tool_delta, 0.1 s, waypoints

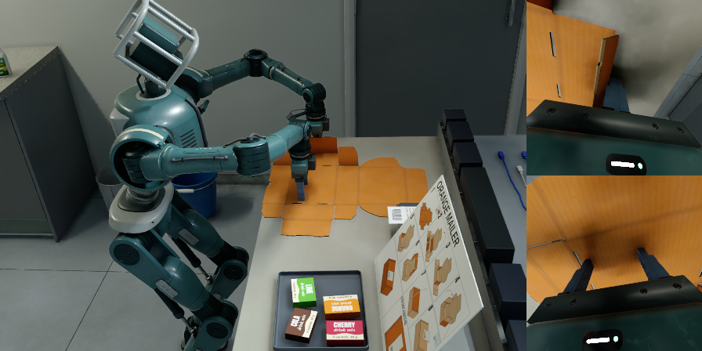R 37 987 1477, 1 100 0, 16 0 99, 80. L 102 988 1722, 1 100 -1, 15 1 99, 0. Base. Camera 1001, -5 53 85, 100 9 0

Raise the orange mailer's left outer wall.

R500500514500501500500 L499493492500500500501 B500500500
